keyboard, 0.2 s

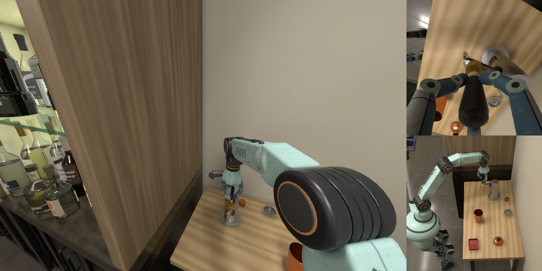R 125 476 492, 0 100 -1, 45 1 89, 20, tips 0 -18 146, 16 8 146, -16 9 146. Camera 727, 0 34 94, 100 0 0

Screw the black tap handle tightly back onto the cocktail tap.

> e24 l1 x15
